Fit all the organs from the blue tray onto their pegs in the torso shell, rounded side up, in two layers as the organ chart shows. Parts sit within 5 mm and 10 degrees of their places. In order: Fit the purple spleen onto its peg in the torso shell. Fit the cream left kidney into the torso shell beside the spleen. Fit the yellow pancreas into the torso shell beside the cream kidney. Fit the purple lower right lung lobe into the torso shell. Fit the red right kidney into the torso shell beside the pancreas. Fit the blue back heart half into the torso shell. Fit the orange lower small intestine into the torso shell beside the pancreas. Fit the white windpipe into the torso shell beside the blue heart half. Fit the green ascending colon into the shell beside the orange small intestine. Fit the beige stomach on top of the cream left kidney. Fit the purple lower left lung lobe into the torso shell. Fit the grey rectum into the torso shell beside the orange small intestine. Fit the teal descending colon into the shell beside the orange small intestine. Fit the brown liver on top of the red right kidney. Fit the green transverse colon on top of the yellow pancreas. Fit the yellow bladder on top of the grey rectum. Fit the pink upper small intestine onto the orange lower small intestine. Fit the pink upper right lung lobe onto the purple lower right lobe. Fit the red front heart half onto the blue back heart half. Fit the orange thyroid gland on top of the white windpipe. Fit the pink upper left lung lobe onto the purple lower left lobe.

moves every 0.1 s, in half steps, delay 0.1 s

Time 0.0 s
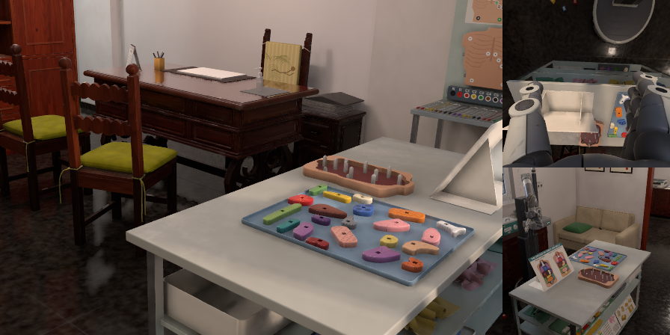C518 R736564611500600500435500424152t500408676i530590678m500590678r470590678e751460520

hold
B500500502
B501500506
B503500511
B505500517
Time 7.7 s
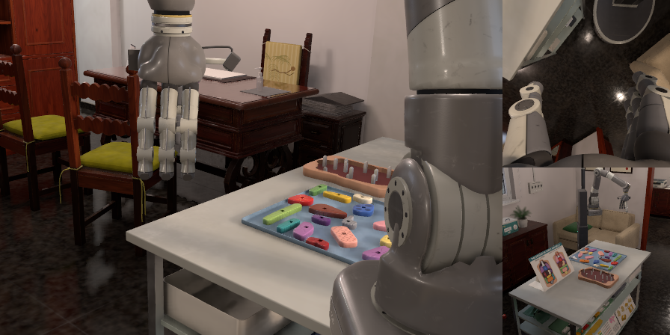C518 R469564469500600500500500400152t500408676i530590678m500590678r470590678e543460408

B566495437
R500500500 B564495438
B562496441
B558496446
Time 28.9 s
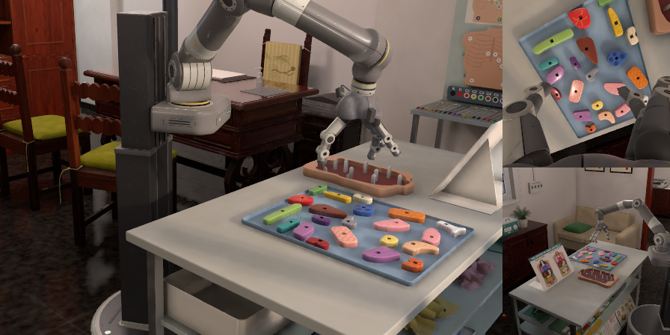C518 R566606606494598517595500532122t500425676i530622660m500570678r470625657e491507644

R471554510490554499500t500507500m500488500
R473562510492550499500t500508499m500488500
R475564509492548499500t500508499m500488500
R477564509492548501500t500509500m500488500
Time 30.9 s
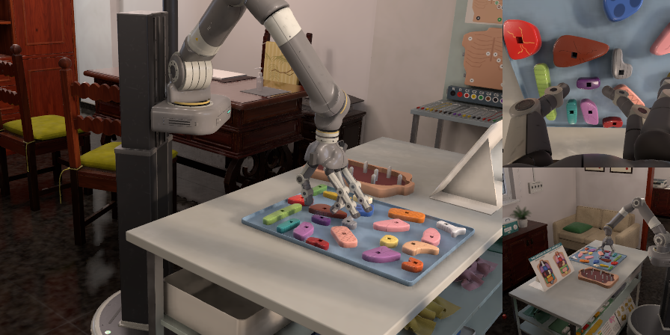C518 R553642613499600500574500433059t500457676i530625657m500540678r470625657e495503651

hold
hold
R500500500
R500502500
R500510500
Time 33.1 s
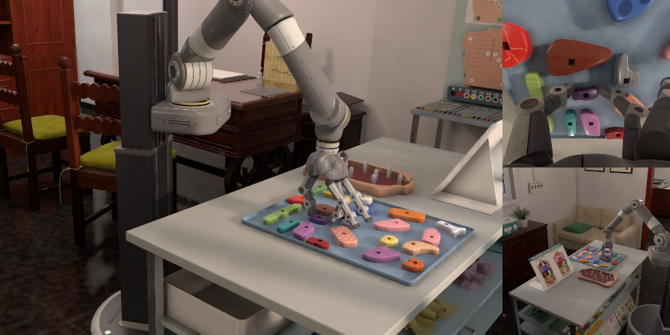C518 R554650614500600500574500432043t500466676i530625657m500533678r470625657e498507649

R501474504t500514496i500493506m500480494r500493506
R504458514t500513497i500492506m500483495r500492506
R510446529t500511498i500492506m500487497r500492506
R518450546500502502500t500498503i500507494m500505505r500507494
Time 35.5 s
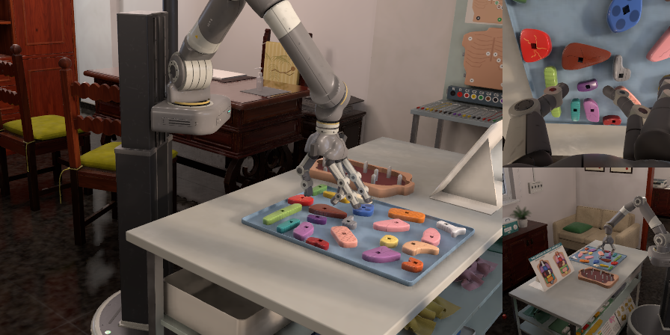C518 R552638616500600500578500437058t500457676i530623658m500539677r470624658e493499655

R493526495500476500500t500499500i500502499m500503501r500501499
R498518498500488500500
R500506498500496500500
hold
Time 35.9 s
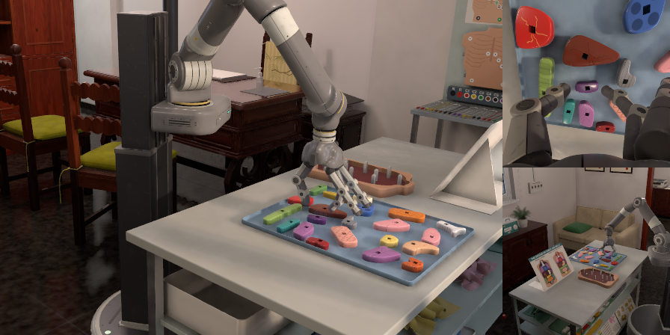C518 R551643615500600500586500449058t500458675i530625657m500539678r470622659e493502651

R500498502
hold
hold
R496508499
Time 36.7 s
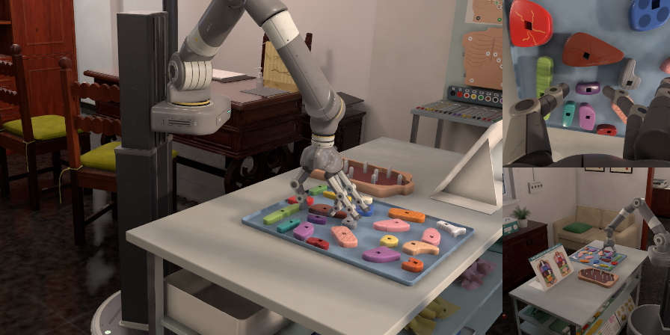C518 R550647614500600500586500450060t500457675i530625657m500541678r470622659e494504650

R500516500
R500508500
hold
hold
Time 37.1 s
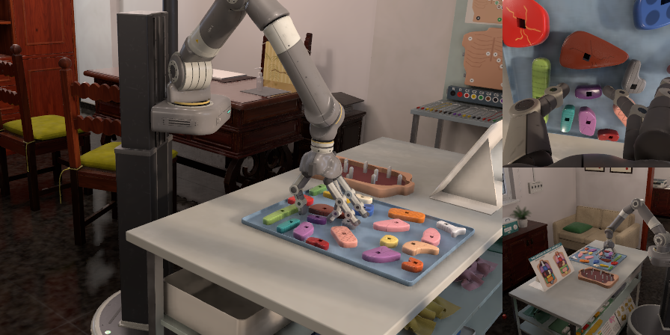C518 R550650614500600500586500450060t500457675i530625657m500541678r470622659e495506648

R500500500t500504500m500496500
Rm500495500
Rt500505500m500495500
Rt500505500m500495500
Rm500495500
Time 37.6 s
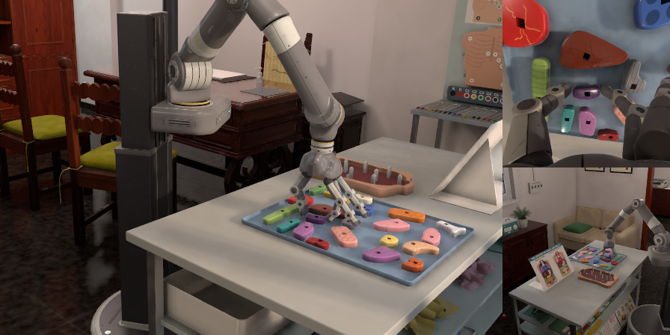C518 R550650614500600500586500450052t500461676i530625657m500537678r470622659e495506648

Rt500505500m500495500
R500498500t500501500m500499500
R500494500t500504499i500499501m500492498r500501499
R500486502t500510498i500495504m500484496r500498502
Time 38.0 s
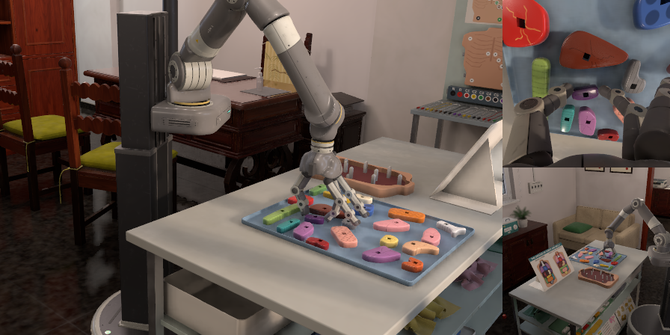C518 R550649614500600500586500450046t500464676i530625657m500533678r470622659e495506649

R501476504t500514497i500491508m500479494r500494505
R506458513500502500500t500513497m500482495r500491507
R512442529t500511498i500492506m500487497r500492506
R521446550500504500500t500497503i500507494m500508505r500510492
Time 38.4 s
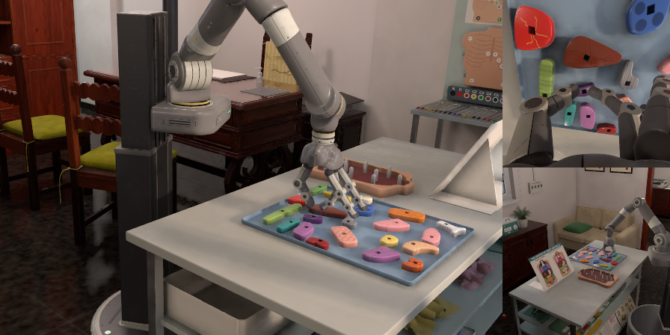C518 R551642616500600499586500449011t500477673i530617664m500512673r470613667e494502651

R515472538t500498503m500507506
R506496515t500499503m500504505
Rt500503501i500503497m500498501
R500500498t500504500m500495500
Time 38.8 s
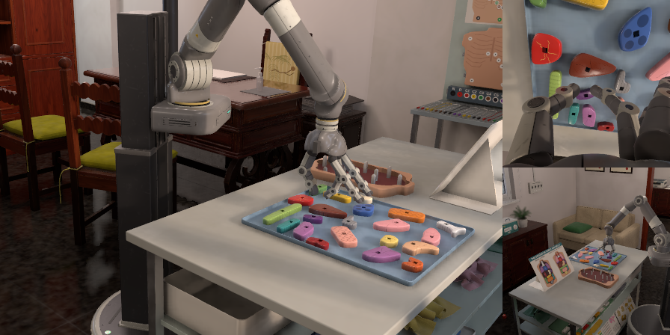C518 R553637623500600499585499448016t500477676i530624658m500517678r470622659e493497657

Rt500505500m500494500
R500500500t500505500m500495500
Rt500504500m500495500
Rt500505500m500495500
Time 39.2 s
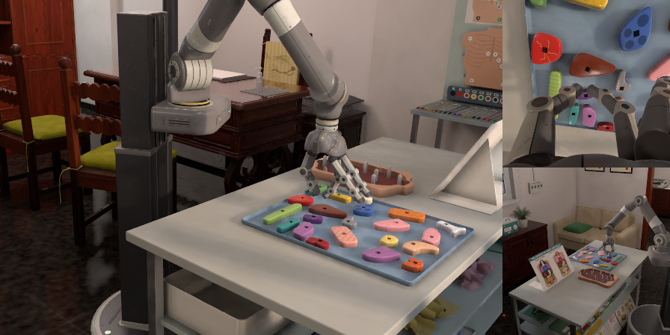C518 R553637622500600500585500448005t500482676i530621660m500511678r470623659e493497657

Rt500499500i500505496m500505500r500502498
R492500489500494500500t500490500m500515500
R484500474500486500500t500481500i500503497m500523500
R479510462500480500500t500476500m500527500r500503497
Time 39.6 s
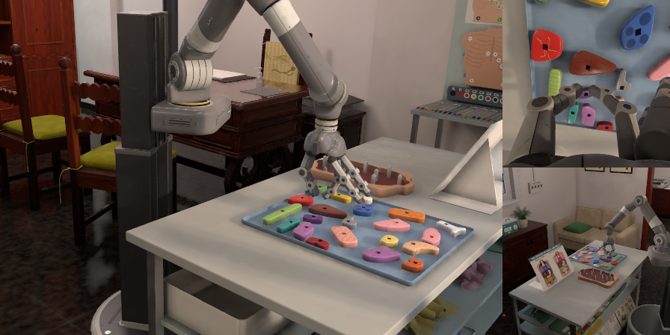C518 R552637621500600499587500451015t500479676i530625657m500518678r470622659e493498657

R477524461500478500500t500481500
R482530468500482500500
R487526480500490500500
R493516491500496500500
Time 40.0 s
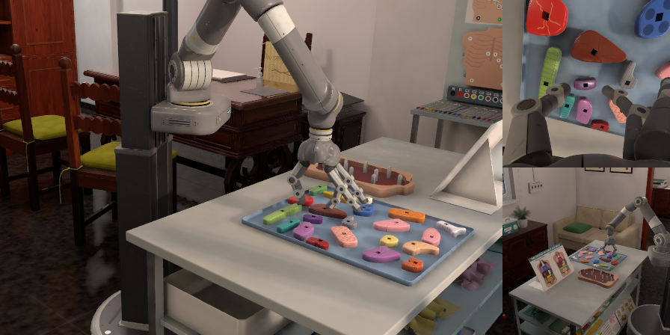C518 R548642613500600500593500463058t500458676i530625657m500540678r470622659e490501651

R498504498500498500500
R500500500
hold
hold
R502506500500498500500
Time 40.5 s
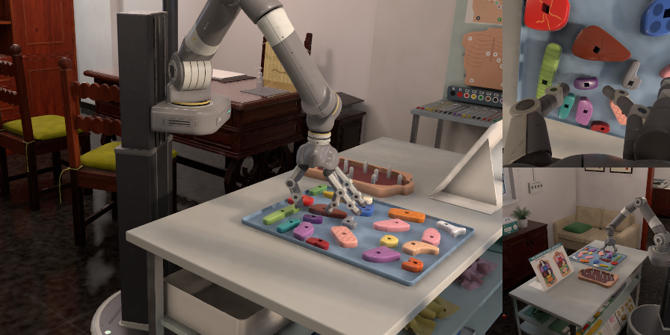C518 R547643613500600500594500465060t500457676i530625657m500541678r470622659e490502649

R502516498500494500500
R500524498
R500528500
R500524502498500500500
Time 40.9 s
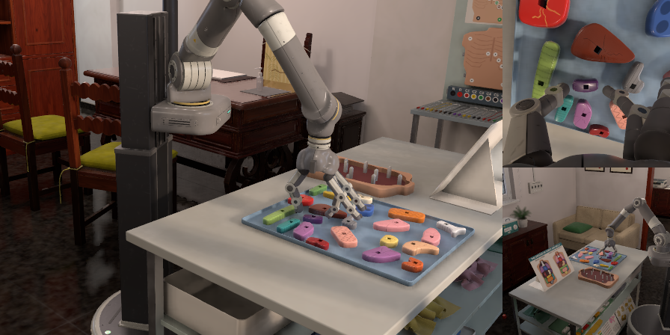C518 R548647612500600500594500467060t500457676i530625657m500541678r470622659e492504648

R500518500
R498510500
hold
hold
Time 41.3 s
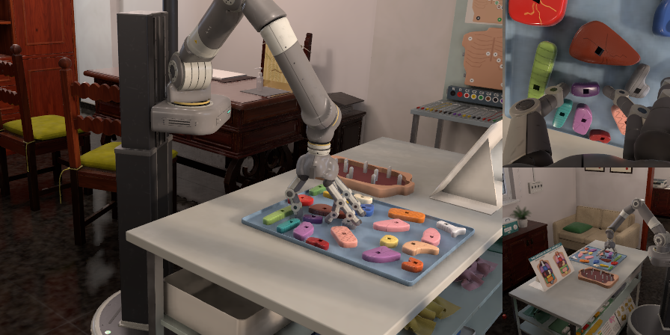C518 R548651612500600499594500467060t500457676i530625657m500541678r470622659e493506647

hold
Rt500505500m500495500r500502498
R500500500
Rt500505500m500495500
Rt500505500m500495500
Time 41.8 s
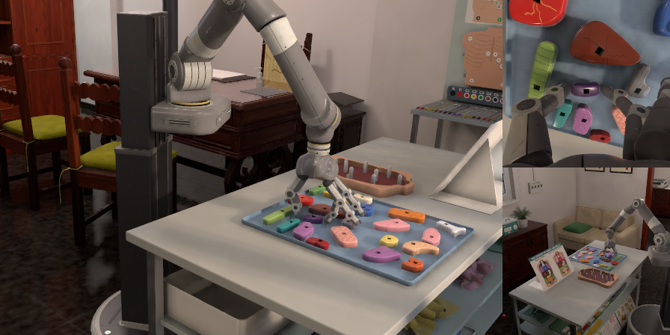C518 R548651612500600499594500467054t500460676i530625657m500538678r470622660e493506647

Rt500501500m500494500
Rt500504499i500498502m500492498r500502498
R500498500t500510498i500493506m500485496r500499501
R500494500t500515496i500493506m500479493r500495504
R500484500i500492506m500480494r500492506
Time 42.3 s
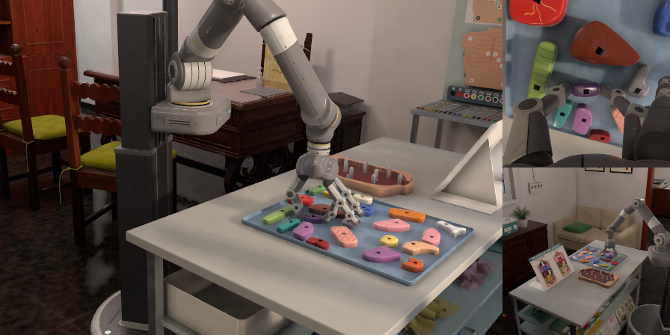C518 R548650612500600499594500467049t500462676i530621660m500534678r470620661e493506647

R503474504t500515496i500492506m500479494r500492506
R506458515500502500500i500492506r500492506
R514444530500504500500i500492505r500492505
R528442561500508500500i500492505r500495503
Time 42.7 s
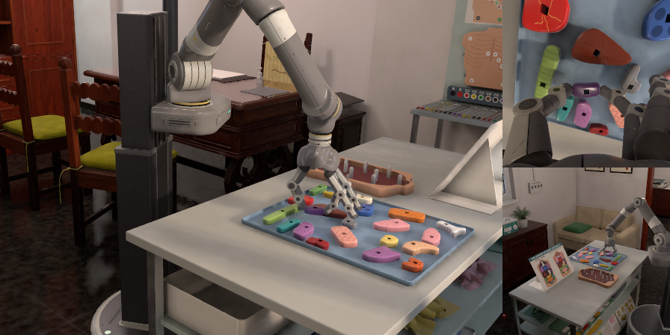C518 R549643614500600499594500466048t500463676i530612667m500534678r470610669e492503650

R542452591502514502500i500492505
R551472606502516502500i500492505r500496502
R553492612500516500500i500492504r500495503e530486546
R554500614500516500500e532492544
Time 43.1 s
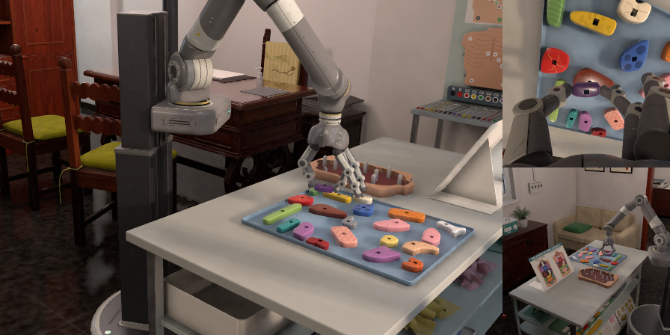C518 R556635631500600500591500458048t500463676i530603673m500534678r470605671e494495661

R552500614502516500500r500496502
R554500614502516500500i500497501r500498501
R553500612500516500500
R551500612500514500500i500498501r500498501
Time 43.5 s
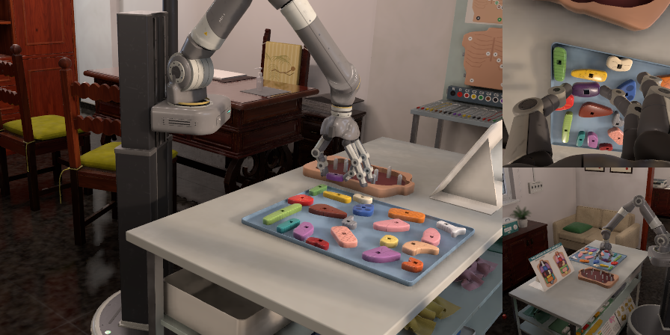C518 R569635660500600500584500445048t500463676i530596676m500534678r470600674e502494672

R551502612502514500500
R549504606502514500500
R545506595500514500500
R534506574500510498500
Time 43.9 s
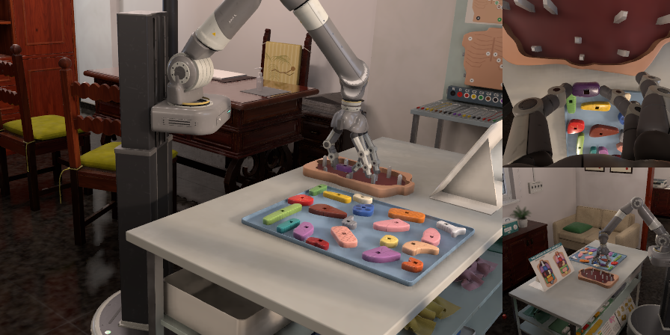C518 R579635681499600500578501437048t500463676i530595676m500534678r470598675e510495683

R523504551502506498500e517510518
R511500525502504500500e508506503
Re502502500
R500500500
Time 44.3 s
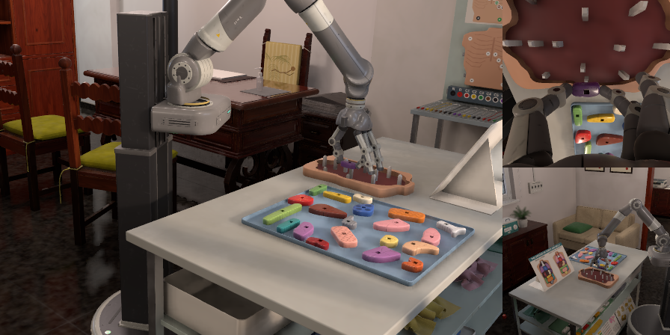C518 R585636693499600500574501433048t500463676i530595676m500534678r470598675e515498688

hold
Ri500508496r500506497
Ri500509496r500509495
Ri500509495
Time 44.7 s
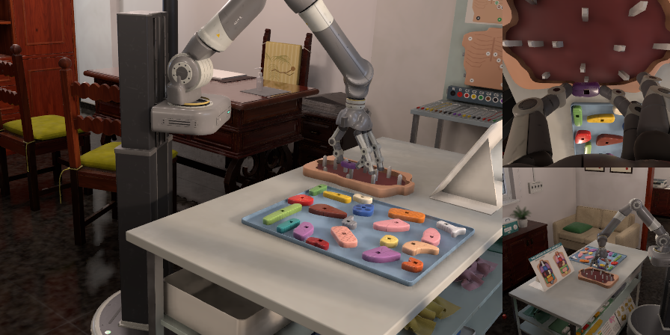C518 R585636693499600500574501433048t500463676i530599675m500534678r470601674e515498688

Ri500508495r500508495
Ri500508495r500508495
Ri500508495r500508494
Ri500508495r500506495
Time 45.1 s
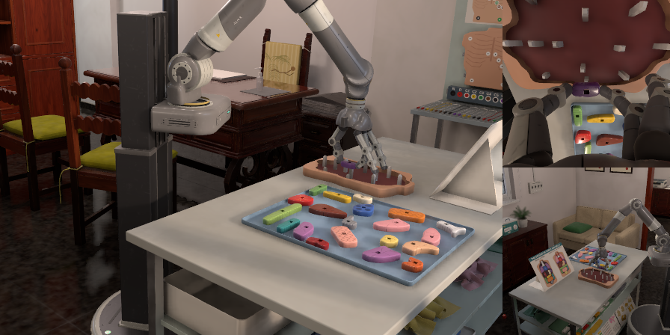C518 R585636693499600500574500433048t500463676i530609669m500534678r470612667e515498688

Ri500508494r500505496
hold
hold
R500510500498504500500
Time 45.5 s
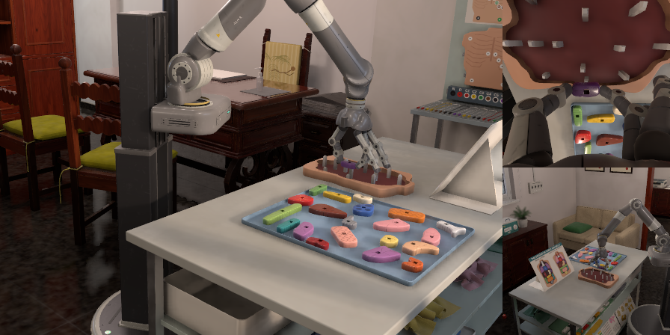C518 R585636693499600500574500433048t500463676i530617663m500534678r470618663e515498688

R500522500498508500500
R500528500
R500526500
R500520500
